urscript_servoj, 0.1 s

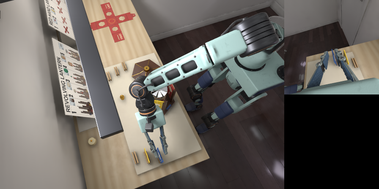R joints -21 50 -27 78 -109 -75 -121, 616 251 179, -1 71 -70, 100 1 -1, 26. Torso joints 406. Base. Camera 692 307 893, -12 -40 -91, -94 34 -3
servoj([-0.3749, 0.8749, -0.4717, 1.3680, -1.9066, -1.3075, -2.1067])
rq_move(206)
set_torso([0.406])
set_base([0.000, 0.000, 0.0000])

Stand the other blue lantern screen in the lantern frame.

servoj([-0.3804, 0.8777, -0.4697, 1.3721, -1.8992, -1.2944, -2.1037])
set_base([0.000, 0.000, 0.0002])
